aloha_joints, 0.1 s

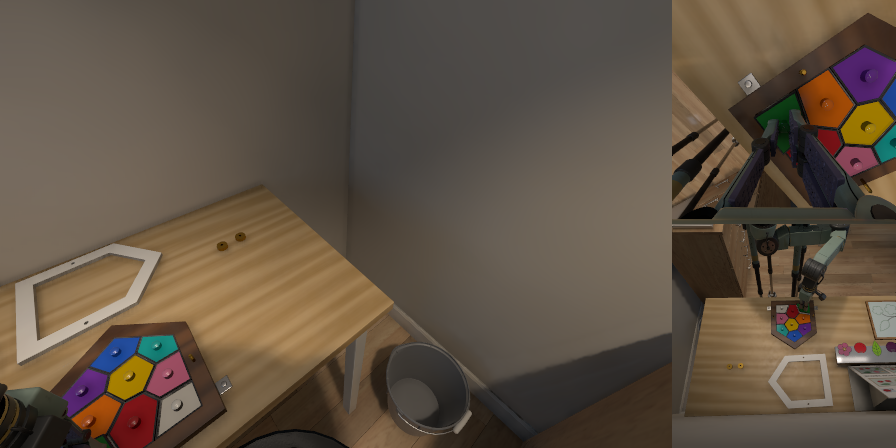R joints -120 89 75 135 80 101 -91, 427 265 43, 1 0 -100, 96 -27 1, 13. Torso joints 573. Base. Camera 234 -31 530, 70 -27 -66, -36 -93 0
[-2.088, 1.553, 1.315, 2.354, 1.399, 1.758, -1.582, 0.11, 0.573, 0.000, 0.000, 0.000]

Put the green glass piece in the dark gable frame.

[-2.089, 1.549, 1.323, 2.354, 1.407, 1.755, -1.579, 0.06, 0.573, 0.000, 0.000, 0.000]
